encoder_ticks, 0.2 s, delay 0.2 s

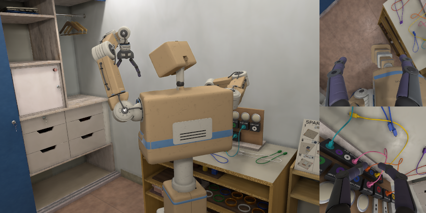R joints 111 49 -117 101 -72 -7 65, 455 -400 187, 28 -14 -95, 26 96 -7, 23, tips 0 -20 146, 0 20 147. L joints 161 13 -147 66 79 115 14, 330 196 589, 16 0 -99, 0 -100 0, 126, tips 0 75 146, 0 -74 147. Torso joints 586. Base. Camera -1091 440 741, 93 -28 -23, -30 -95 -5
3309,2604,717,3196,1225,1966,2784,23,0,-20,146,0,20,147,3882,2195,380,2801,2945,3360,2202,126,0,75,146,0,-74,147,586,0,0,2048

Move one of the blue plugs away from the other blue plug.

3308,2602,717,3194,1225,1966,2784,23,0,-20,146,0,20,147,3880,2196,380,2799,2945,3361,2201,126,0,75,146,0,-74,147,586,-13,-8,2048
